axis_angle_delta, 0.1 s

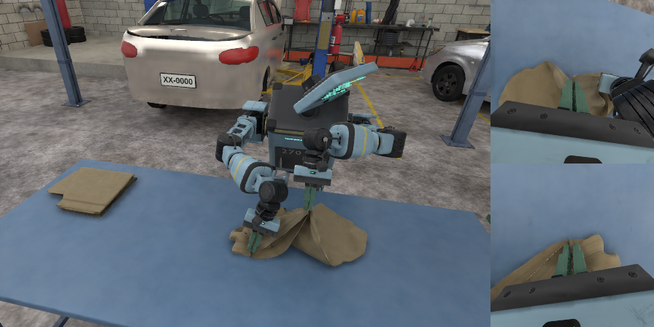R 709 -133 846, 30 -24 -92, -4 -97 24, 6. L 653 29 1008, 45 0 -89, 0 -100 0, 3. Base. Camera 1405 -28 1588, -84 -16 -51, -20 98 2

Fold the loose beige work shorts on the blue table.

right position: 0.0 0.0 0.0; gripper: 2.1
left position: 0.0 0.0 0.0; rotation: 0.45 -0.10 0.89 0.1; gripper: 0.0
base: 0.0 0.0 0.0
